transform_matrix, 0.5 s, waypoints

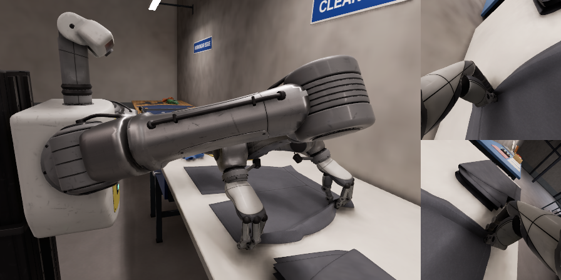R 428 -215 837, 0 1 -100, 4 -100 -1, 0, tips 16 37 135, 26 52 135, 8 54 136, -11 52 132. L 788 -122 838, 13 6 -99, -47 88 0, 0, tips 17 -40 135, 18 -57 135, 6 -54 136, -11 -52 132. Base. Camera 145 -688 1227, 33 91 -24, 94 -33 3
right matrix: 0.999 0.038 -0.002 0.428 0.038 -0.999 0.009 -0.215 -0.002 -0.009 -1.000 0.837; gripper: 0.000; thumb: 0.016 0.037 0.135; index: 0.026 0.052 0.135; middle: 0.008 0.054 0.136; ring: -0.011 0.052 0.132
left matrix: -0.876 -0.466 0.126 0.788 -0.461 0.885 0.064 -0.122 -0.142 -0.002 -0.990 0.838; gripper: 0.000; thumb: 0.017 -0.040 0.135; index: 0.018 -0.057 0.135; middle: 0.006 -0.054 0.136; ring: -0.011 -0.052 0.132
base: 0.000 0.000 0.000

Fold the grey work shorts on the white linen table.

right matrix: 0.999 0.039 -0.003 0.429 0.039 -0.999 0.005 -0.213 -0.003 -0.006 -1.000 0.849; thumb: 0.020 0.070 0.121; index: 0.020 0.036 0.128; middle: 0.005 0.042 0.130
left matrix: -0.878 -0.463 0.125 0.789 -0.458 0.887 0.065 -0.121 -0.141 0.000 -0.990 0.841; thumb: 0.021 -0.074 0.120; index: 0.021 -0.038 0.127; middle: 0.005 -0.044 0.131
